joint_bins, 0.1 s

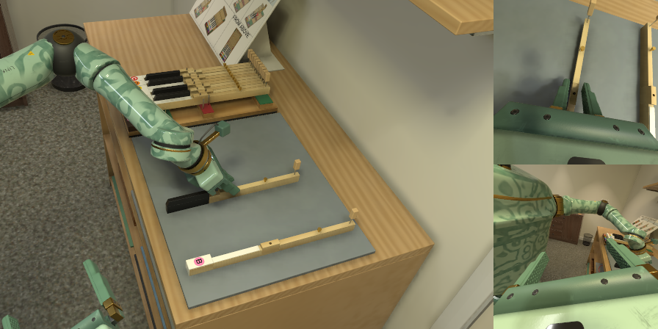R joints 58 36 -27 117 -73 87 -95, 396 -62 241, -41 91 -7, 83 41 38, 110. L joints 116 49 -114 98 -146 70 61, 681 316 49, 62 18 -77, 28 -96 0, 24. Torso joints 185. Base. Camera 552 -405 814, 16 71 -69, 99 -12 10

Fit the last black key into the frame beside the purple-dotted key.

128 128 128 128 128 128 128 255 128 128 128 128 128 128 128 56 128 128 128 128
